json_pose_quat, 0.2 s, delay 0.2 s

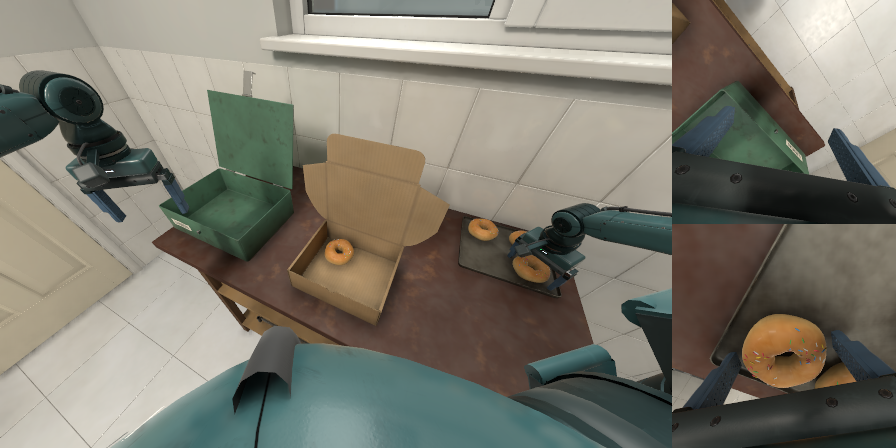R 334 -633 20, 3 -20 -98, 98 19 -1, 106. L 529 274 248, 0 0 -100, 0 100 0, 110. Base. Head -13 45. Camera 109 -18 553, 69 -16 -71, -22 -97 0
{"right": {"position": [0.334, -0.633, 0.020], "rotation": [0.077, 0.633, 0.767, -0.069], "gripper": 0.106}, "left": {"position": [0.529, 0.274, 0.248], "rotation": [0.000, 0.000, -1.000, 0.000], "gripper": 0.110}, "base": [0.000, 0.000, 0.000], "head": [-0.225, 0.784]}

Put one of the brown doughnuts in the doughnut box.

{"right": {"gripper": 0.077}}
